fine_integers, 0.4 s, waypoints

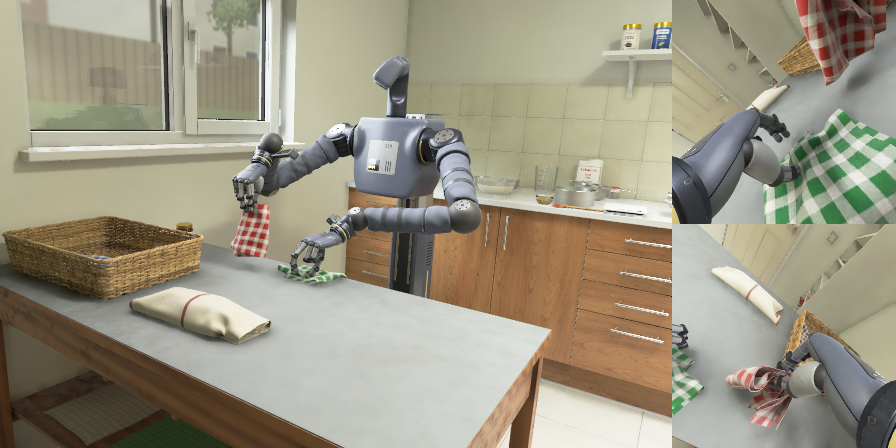R 595 -130 188, 9 1 -100, 98 18 9, 0, tips 14 37 125, 23 49 125, 6 52 127, -10 43 56, -22 42 51. L 553 63 29, 37 -10 -92, -89 24 -39, 45, tips 17 -16 125, 24 -76 125, 6 -77 125, -10 -40 66, -21 -39 59. Base. Camera 1557 1048 463, -74 -64 -21, -66 75 4
59496,-13030,18770,19702,23682,1046,0,1415,3694,12520,2340,4900,12533,649,5223,12701,-966,4267,5598,-2197,4204,5072,55274,6330,2913,-17354,22752,-4528,4527,1688,-1617,12483,2358,-7635,12549,613,-7653,12485,-987,-3996,6565,-2104,-3948,5920,0,0,0

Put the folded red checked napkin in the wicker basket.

59524,-13062,18768,19705,23691,1042,0,2056,7965,10162,1751,2929,11544,398,3048,11322,-975,4286,5591,-2166,4207,5062,54895,5024,6384,-17421,22752,-4716,4532,1533,-1664,12402,2356,-7646,12549,617,-7613,12488,-985,-4056,6592,-2072,-3951,5922,4,0,0
